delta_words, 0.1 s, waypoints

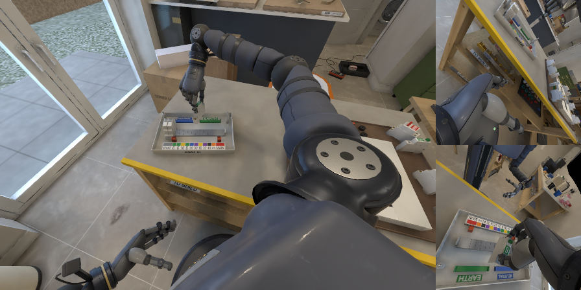R -76 402 500, 0 100 0, -35 1 -94, 26, tips 15 18 124, 15 73 125, 6 45 63, -10 43 56, -22 42 51. L -133 520 55, 98 18 9, 16 -42 -89, 96, tips 15 12 123, 21 -106 124, 4 -106 125, -13 -107 122, -28 -104 102. Base. Head -43 53. Camera 546, 0 80 61, 100 0 0

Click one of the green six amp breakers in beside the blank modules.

R left 32 down 5 near 5 tipaway 1 ccw 7 close 15t501516497i502486496m500499500r500500500l501499500 L away 1 B500500500 E500500
